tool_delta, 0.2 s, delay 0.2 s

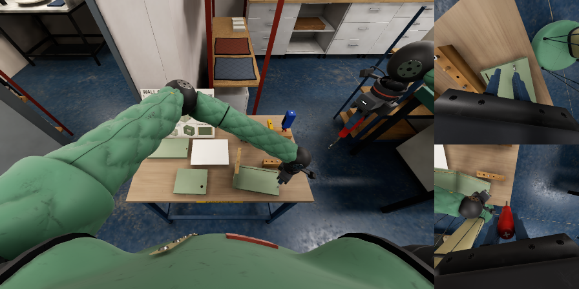R 454 418 378, -1 100 -1, 94 1 35, 27. L 317 774 333, 0 100 0, -67 0 -74, 26. Base. Head 0 54. Camera 857, 0 82 58, 100 1 0

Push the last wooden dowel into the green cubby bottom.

R500501500500500500473 L479398489499500441497 B500500500
